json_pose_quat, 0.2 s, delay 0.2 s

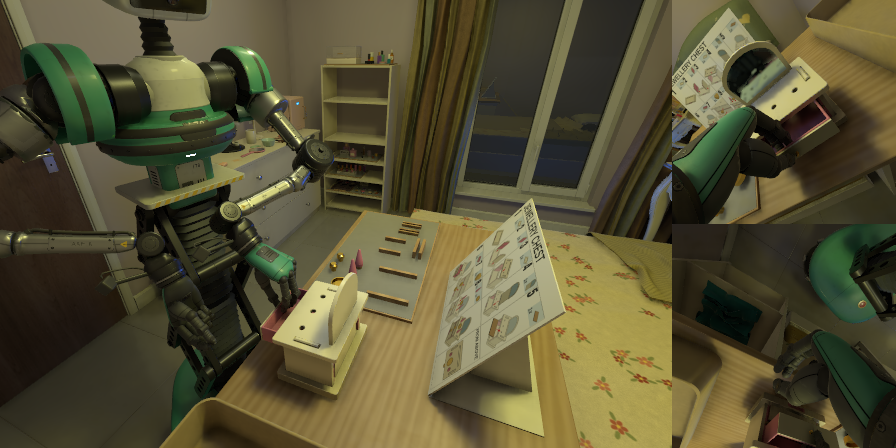R 343 -202 71, 92 10 -38, -37 -4 -93, 6, tips 15 36 124, 23 57 125, 6 58 125, -10 40 66, -21 39 60. L 402 -53 92, 12 4 -99, -96 -26 -12, 4, tips 15 -37 125, 23 -57 125, 6 -57 126, -10 -43 56, -22 -41 51. Base. Camera 840 -406 575, -55 69 -46, 78 62 -1
{"right": {"position": [0.343, -0.202, 0.071], "rotation": [0.417, -0.617, 0.554, -0.372], "gripper": 0.006, "thumb": [0.015, 0.036, 0.124], "index": [0.023, 0.057, 0.125], "middle": [0.006, 0.058, 0.125], "ring": [-0.010, 0.040, 0.066], "little": [-0.021, 0.039, 0.060]}, "left": {"position": [0.402, -0.053, 0.092], "rotation": [0.051, -0.793, 0.606, -0.034], "gripper": 0.004, "thumb": [0.015, -0.037, 0.125], "index": [0.023, -0.057, 0.125], "middle": [0.006, -0.057, 0.126], "ring": [-0.010, -0.043, 0.056], "little": [-0.022, -0.041, 0.051]}, "base": [0.000, 0.000, 0.000]}

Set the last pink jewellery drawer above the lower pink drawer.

{"right": {"ring": [-0.010, 0.041, 0.066], "little": [-0.021, 0.040, 0.059]}, "left": {"gripper": 0.014, "thumb": [0.015, -0.031, 0.125], "index": [0.023, -0.064, 0.125], "middle": [0.006, -0.063, 0.126], "ring": [-0.010, -0.042, 0.057], "little": [-0.021, -0.041, 0.051]}}
